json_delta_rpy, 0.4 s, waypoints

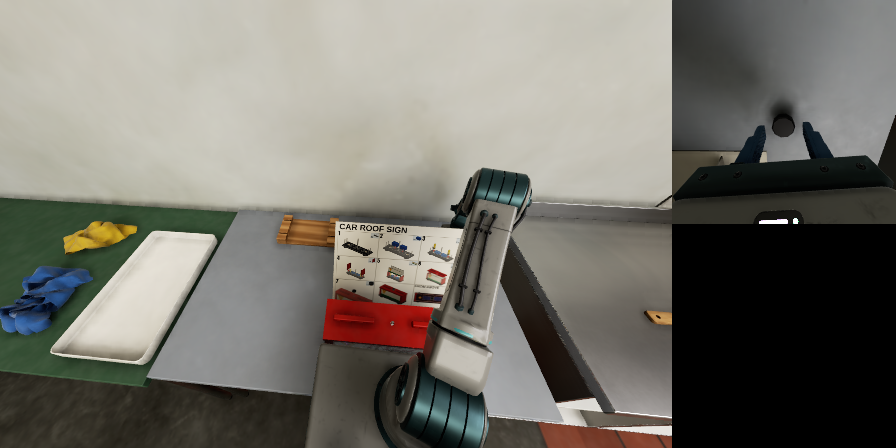R 614 -233 42, 0 0 -100, 12 -99 0, 53. Base. Camera 3 159 783, 68 8 -73, 11 -99 0

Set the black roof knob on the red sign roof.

{"arm": {"position": {"x": -1.1, "y": -0.1, "z": -23.4}, "rotation": {"roll": 0.0, "pitch": 0.2, "yaw": 0.0}, "grip": 0.11}}
